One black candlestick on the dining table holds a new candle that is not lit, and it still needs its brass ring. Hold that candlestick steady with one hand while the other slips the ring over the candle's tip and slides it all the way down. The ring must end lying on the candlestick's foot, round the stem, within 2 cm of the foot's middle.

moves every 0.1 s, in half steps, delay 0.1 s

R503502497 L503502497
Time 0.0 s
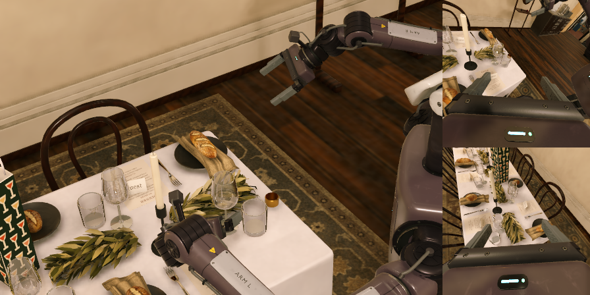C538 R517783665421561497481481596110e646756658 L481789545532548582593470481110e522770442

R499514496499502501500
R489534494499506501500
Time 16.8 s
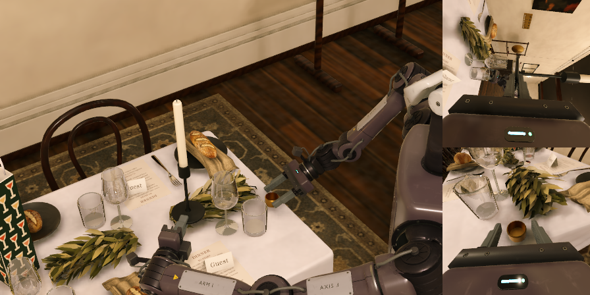C538 R517884665417550476472500596065e618788668 L460828587527501596500400501006e513799491

hold
hold
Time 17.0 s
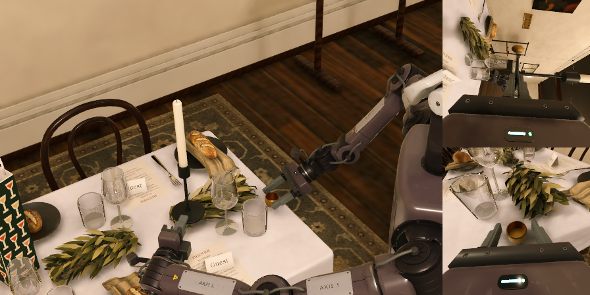C538 R517885664417550476472500596065e618788668 L460828587527501596500400501006e513799491

R501500499
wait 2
R501500499500500500460
R501500499500500500460
R501500499500500500460
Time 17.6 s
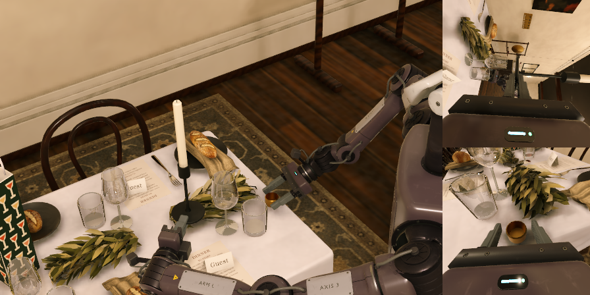C538 R517885664417550476472500596065e618788668 L460828587527501596500400501006e513799491

hold
hold
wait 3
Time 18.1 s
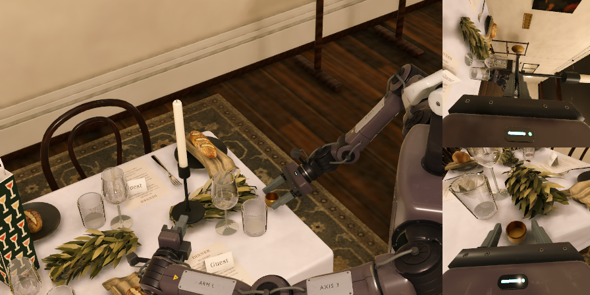C538 R517885664417550476472500596061e618788668 L460828587527501596500400501006e513799491

R503500497500500500460
R503500497500500500490
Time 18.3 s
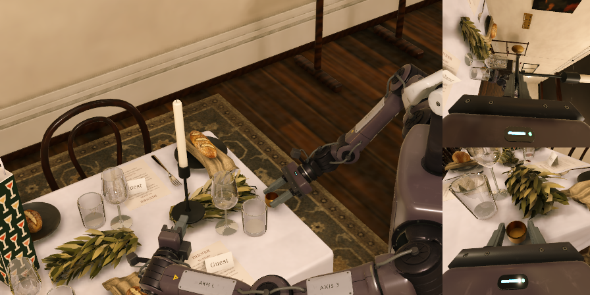C538 R517885664417550476472500596048e618788668 L460828587527501596500400501006e513799491

R501500499500500500490
R500500497501500501490
hold
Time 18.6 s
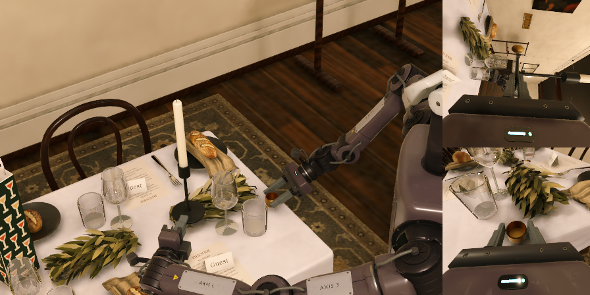C538 R517885664417550476472500596048e618788668 L460828587527501596500400501006e513799491

hold
hold
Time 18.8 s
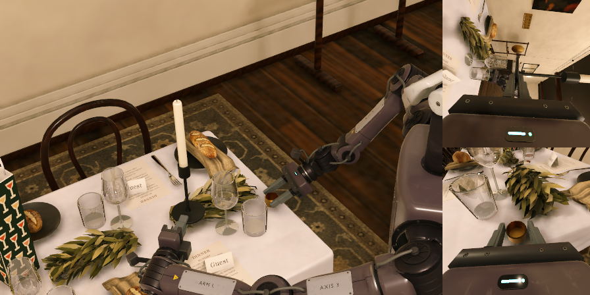C538 R516885664417550476472500596048e618788668 L460828587527501596500400501006e513799491

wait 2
R500476497
R497448494500500497500
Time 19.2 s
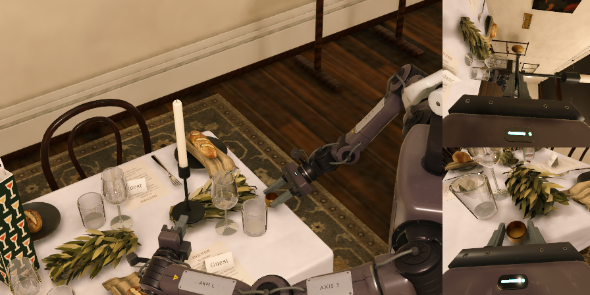C538 R516883664416550476472500596048e619787668 L460828587527501596500400501006e513799491

R488420487
R478404476500498500500
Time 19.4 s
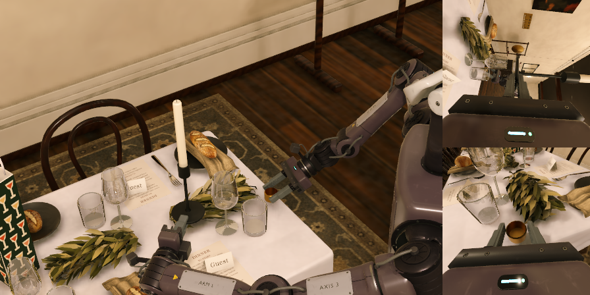C538 R515875663417551476473500596048e623782668 L460828587527501596500400501006e513799491

R470400470500494500500
R465400467500494500500
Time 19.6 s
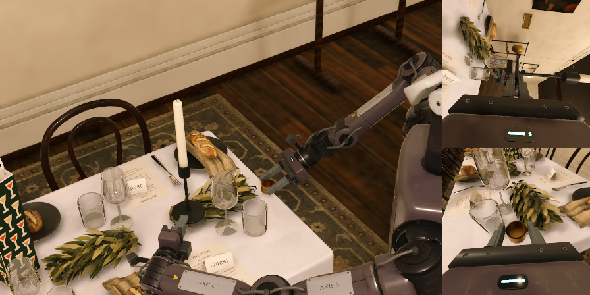C538 R511861659418551474470500595048e626778668 L460828587527501596500400501006e513799491

R461402463500494500500
R461404460501494501500
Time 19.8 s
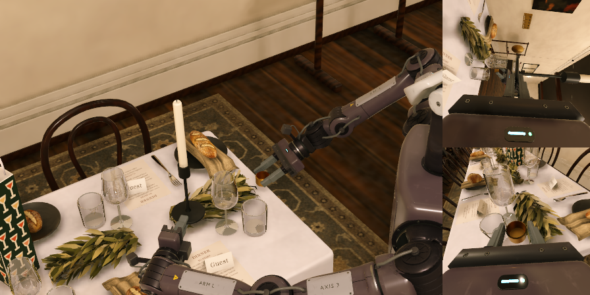C538 R506850655418551473468500595048e628775667 L460828587527501596500400501006e513799491

R460406456500494503500
R460406456499494501500
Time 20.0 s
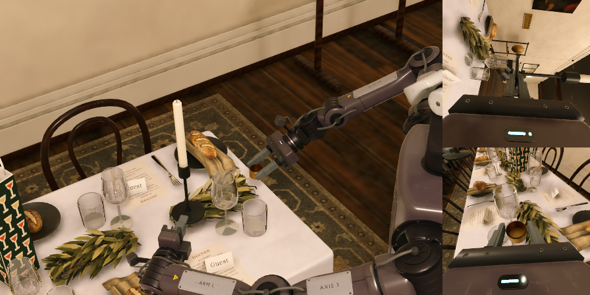C538 R503843652418550471467500594048e629774667 L460828587527501596500400501006e513799491

R458408454500494500500
R460408453500494500500
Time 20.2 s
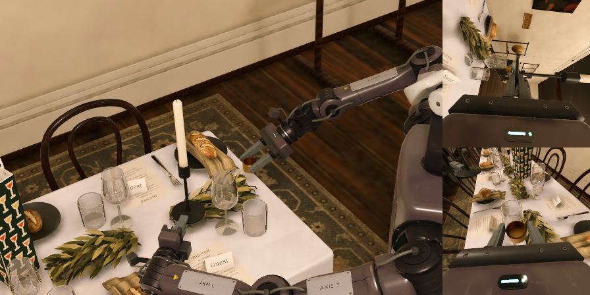C538 R497830646419550469464500593048e628774668 L460828587527501596500400501006e513799491

R461408454500494500500
R461406451500492500500
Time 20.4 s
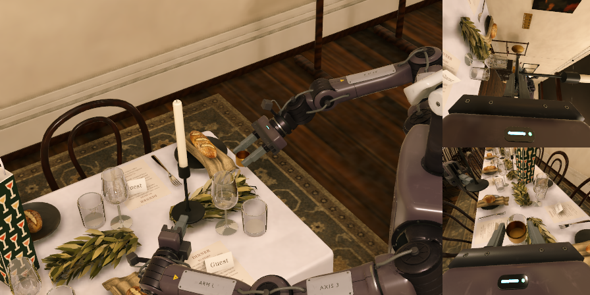C538 R494822642420550468463500593048e625775668 L460828587527501596500400501006e513799491

R464406452500494500500
R464406452500494500500
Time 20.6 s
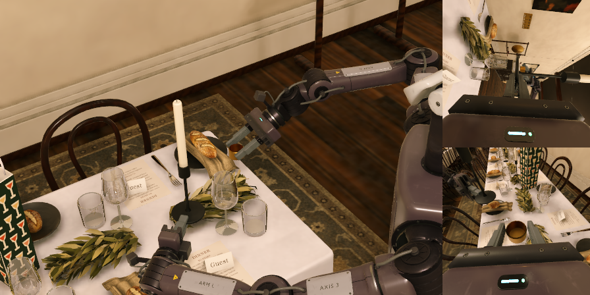C538 R489812637421550465460500592048e621776669 L460828587527501596500400501006e513799491

R467406452500494500500e437502506
R470406452500494500500e430496504
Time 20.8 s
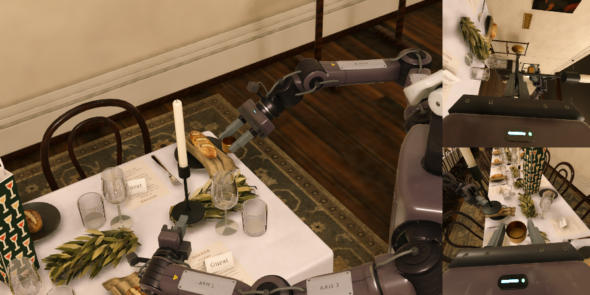C538 R484799631422550463458501591048e615776669 L460828587527501596500400501006e513799491

R471404451501494501500e429490500
R474404451501494501500e427484497
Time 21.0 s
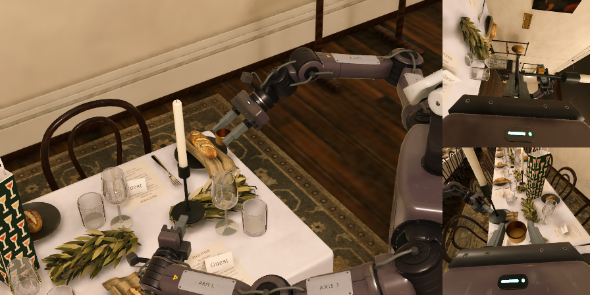C538 R482791627422550462456500590048e608775669 L460828587527501596500400501006e513799491

R477404448500494500500
R480404448500496500500
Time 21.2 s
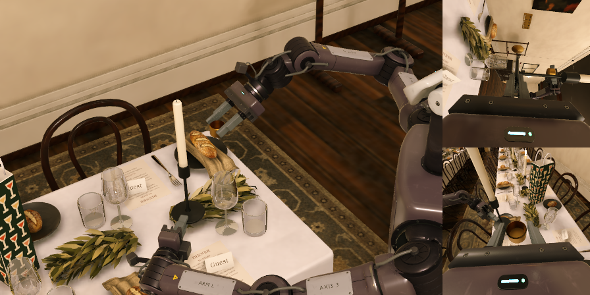C538 R478778621423550460454500589048e600773669 L460828587527501596500400501006e513799491

R481402450500496500500
R484400450500496500500
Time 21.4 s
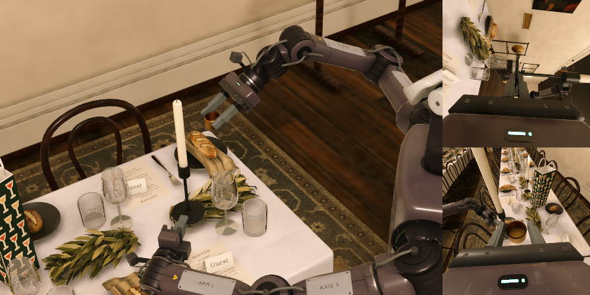C538 R476767616424550459452500588048e592770667 L460828587527501596500400501006e513799491

R487402450500496500500
R490402450501496501500
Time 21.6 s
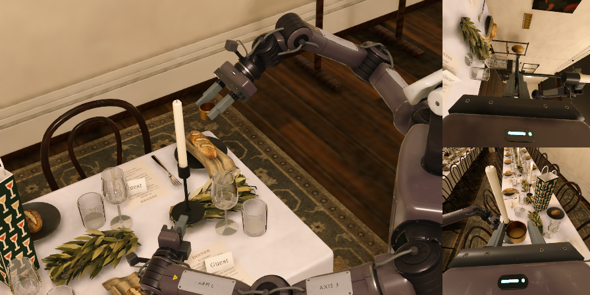C538 R475759612425550458451501587048e585765664 L460828587527501596500400501006e513799491

R494404449
R497408452500498500500e456432461
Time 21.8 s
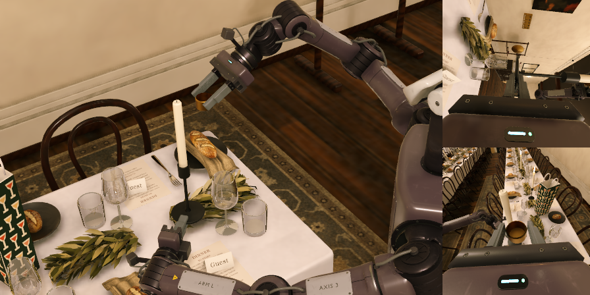C538 R473745605425550457450500587048e579759660 L460828587527501596500400501006e513799491

R498428462e476436468
R500452473e486454475
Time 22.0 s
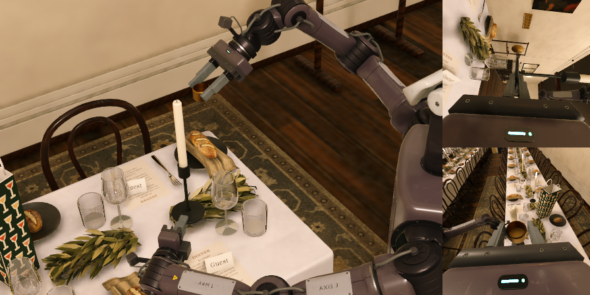C538 R473738601426551456450500586048e577752657 L460828587527501596500400501006e513799491

R501474486
R502490493
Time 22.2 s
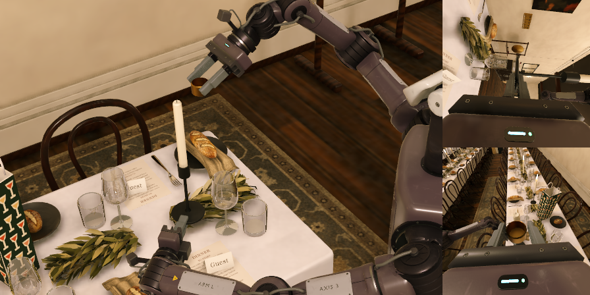C538 R473736600425551457450500586048e576749655 L460828587527501596500400501006e513799491

R503498497
hold
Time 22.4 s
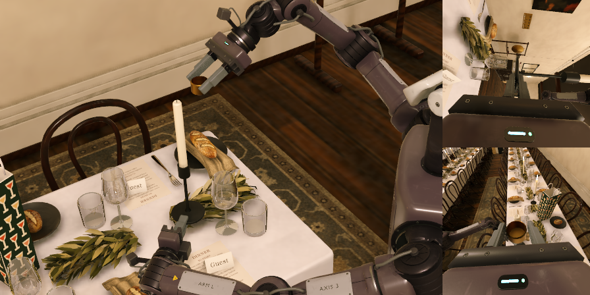C538 R473736600425550456450500586048e576749655 L460828587527501596500400501006e513799491

R503500497501498501500
hold
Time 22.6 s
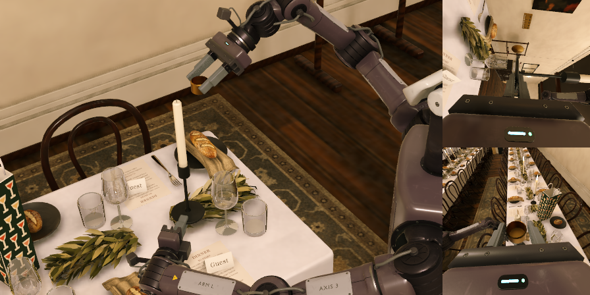C538 R473736600425550456449500586048e576749655 L460828587527501596500400501006e513799491

R503502497500500500500
hold
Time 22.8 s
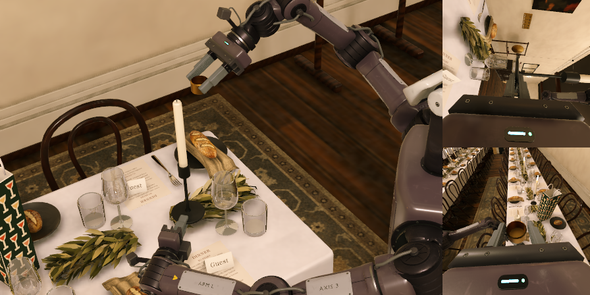C538 R473736600426550456449500586048e576749655 L460828587527501596500400501006e513799491

hold
hold
R489492488
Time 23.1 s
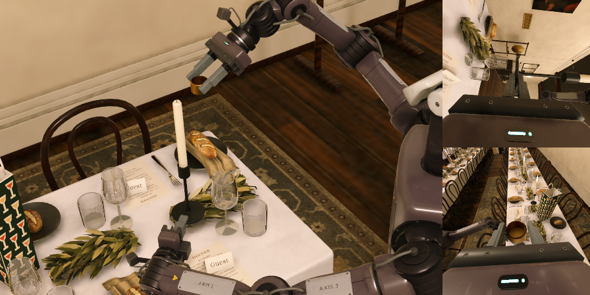C538 R473736600426550456449500586048e576749655 L460828587527501596500400501006e513799491

R473484482
R460484474
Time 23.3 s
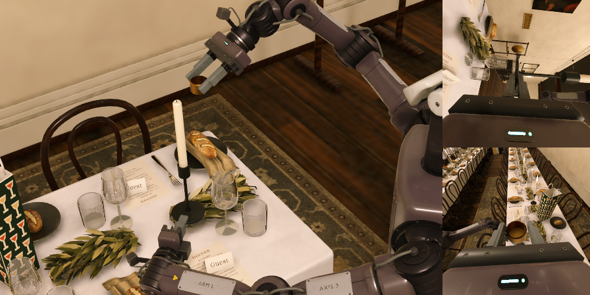C538 R471734599426550456449500586048e573747653 L460828587527501596500400501006e513799491

R456488470
R460496471
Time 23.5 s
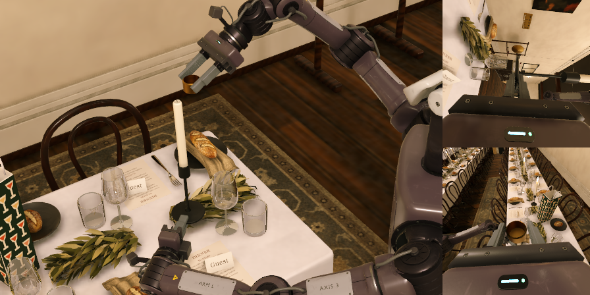C538 R466733597426551456449500586048e569745649 L460828587527501596500400501006e513799491

R468508477
R485522487
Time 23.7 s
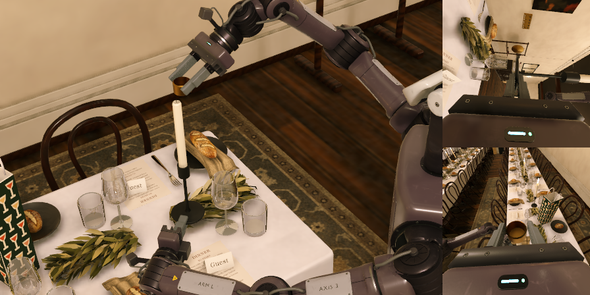C538 R460733593426551456449500586048e567744646 L460828587527501596500400501006e513799491

R497534494
R503542500
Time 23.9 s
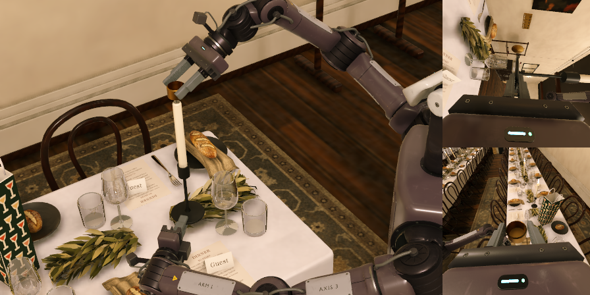C538 R459736593426550456449500586048e566746647 L460828587527501596500400501006e513799491

R504550499
R503566497
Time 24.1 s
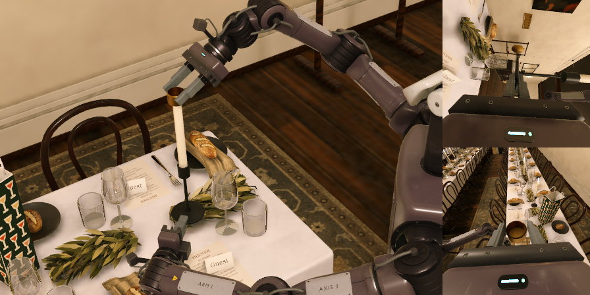C538 R459742593425550456449500586048e567749650 L460828587527501596500400501006e513799491

R502582496
R502590496
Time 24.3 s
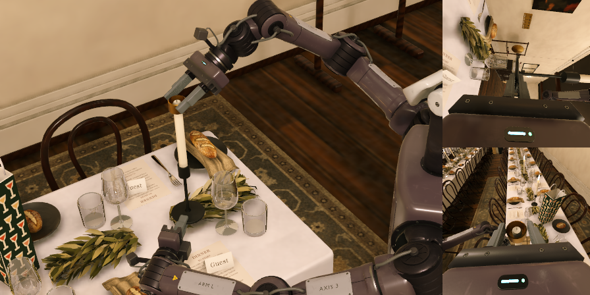C538 R459748593425550456449500586048e568755652 L460828587527501596500400501006e513799491

R503590497
R503592497
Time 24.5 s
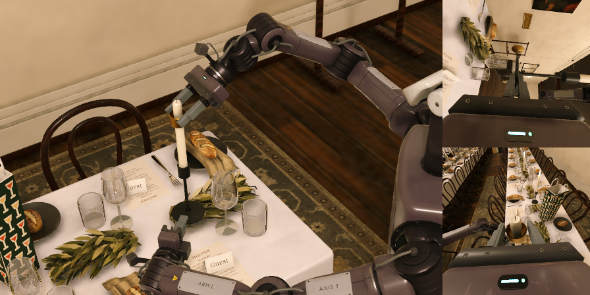C538 R459758593425550456449500586048e569760655 L460828587527501596500400501006e513799491

R502590496
R503578494
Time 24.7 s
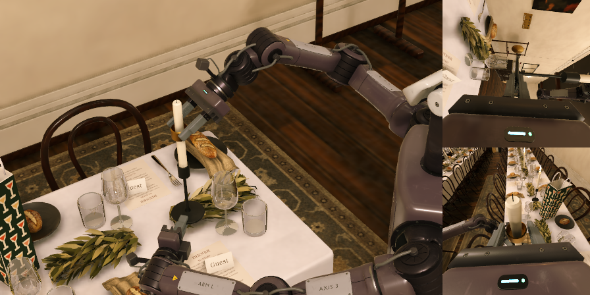C538 R459768593426550456449500586048e571765657 L460828587527501596500400501006e513799491

R503562497
R503546497
